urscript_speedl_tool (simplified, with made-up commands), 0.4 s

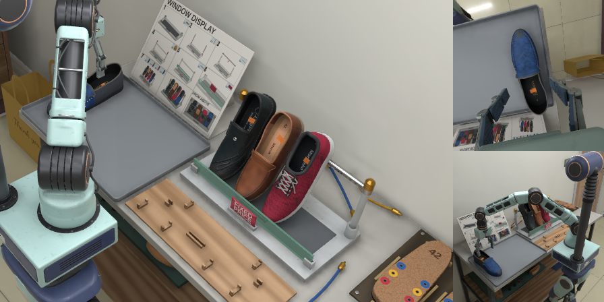R -314 1236 1673, 0 100 0, -73 0 69, 101. Base. Camera 1380, 7 68 73, 100 -10 0

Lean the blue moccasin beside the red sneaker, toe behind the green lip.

speedl(in_tool([0.000, 0.001, 0.021, 0.00, 0.00, 0.00]), a=5)
rq_move(69)
set_base([0.000, 0.000, 0.000])
